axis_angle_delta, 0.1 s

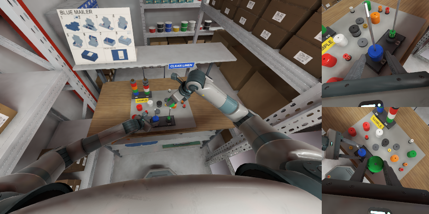R 547 -109 265, 32 28 -91, 66 -75 0, 49. L 532 12 72, 51 -49 -71, -70 -72 0, 66. Base. Head -5 54. Camera 129 -7 798, 58 -5 -81, -9 -100 0

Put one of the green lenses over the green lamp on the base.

right position: -0.2 0.3 -0.1; gripper: 4.4
left position: -1.8 4.3 1.3; rotation: 0.00 0.02 1.00 3.0
base: 0.0 0.0 0.0
